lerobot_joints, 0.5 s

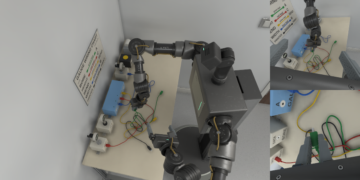R joints 96 14 -126 114 -54 -29 74, 501 -119 946, 36 6 -93, -87 -35 -36, 15. L joints 57 71 -17 143 -49 28 -100, 359 191 1330, 17 -92 -36, -91 0 -42, 110. Torso joints 846. Base. Camera 415 605 2345, 5 -53 -85, -100 4 -8
{"right_j1.pos": 95.6, "right_j2.pos": 13.8, "right_j3.pos": -125.9, "right_j4.pos": 113.6, "right_j5.pos": -53.9, "right_j6.pos": -29.4, "right_j7.pos": 74.0, "right_grip.pos": 14, "left_j1.pos": 57.1, "left_j2.pos": 70.5, "left_j3.pos": -17.0, "left_j4.pos": 142.7, "left_j5.pos": -48.5, "left_j6.pos": 28.1, "left_j7.pos": -100.2, "left_grip.pos": 100, "t1.pos": 846.4, "forward.pos": 0.0, "left.pos": 0.0, "turn_left.pos": 0.0}

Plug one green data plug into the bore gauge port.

{"right_j1.pos": 91.2, "right_j2.pos": 6.1, "right_j3.pos": -126.1, "right_j4.pos": 96.9, "right_j5.pos": -45.1, "right_j6.pos": -32.2, "right_j7.pos": 37.2, "right_grip.pos": 0, "left_j1.pos": 56.9, "left_j2.pos": 70.7, "left_j3.pos": -17.0, "left_j4.pos": 142.7, "left_j5.pos": -48.3, "left_j6.pos": 28.2, "left_j7.pos": -100.4, "left_grip.pos": 100, "t1.pos": 846.4, "forward.pos": 0.0, "left.pos": 0.0, "turn_left.pos": 0.0}
